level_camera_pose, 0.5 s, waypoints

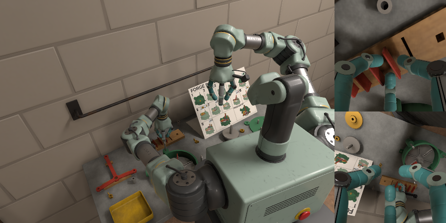R 166 487 721, 0 100 0, -95 0 -32, 31, tips 0 -24 147, 20 12 147, -20 12 147. L -99 834 897, -4 100 5, 86 1 51, 25, tips 0 21 146, 18 -10 146, -18 -10 147. Base. Camera 876, -6 59 81, 100 10 0
R542622430500600500405500468031t500500500i500500500m500500500 L475708474496600505586501551025t500500500i500500500m500500500 B500500500

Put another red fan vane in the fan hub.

R542622430500600500405500468032i501500500m499500500 L475710474496600505586501552018t500496500i497502500m504503500
